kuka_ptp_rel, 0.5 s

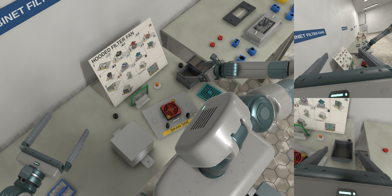R joints -52 70 16 117 -158 27 52, 455 -565 109, 71 -2 -70, -2 -100 0, 126. L joints 14 45 3 137 -79 53 -28, 479 153 478, 37 -93 -7, -93 -36 -9, 128. Torso joints 924. Camera 16 247 1273, 37 -37 -85, -72 -70 -1

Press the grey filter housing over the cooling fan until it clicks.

R: PTP_REL {A1 15.88, A2 -3.93, A3 -13.12, A4 -6.09, A5 2.17, A6 1.02, A7 -6.18}
